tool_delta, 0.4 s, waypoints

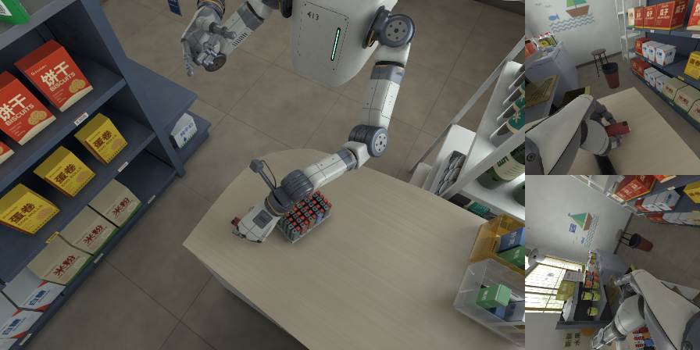R -121 440 528, 48 -10 -87, -78 40 -48, 72, tips 15 -12 123, 15 106 124, 6 43 74, -10 40 66, -21 39 60. L -75 794 269, -36 91 21, 58 4 81, 9, tips 15 -30 125, 15 -64 126, 7 -44 67, -9 -41 61, -21 -41 55. Camera 833, -2 88 47, 100 2 0

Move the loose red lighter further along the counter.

R500500500500500500499t500500500i500500500m500500500r500500500l500500500 L518588494475492545491t501493498i500507498m500500500r500501500l500500500
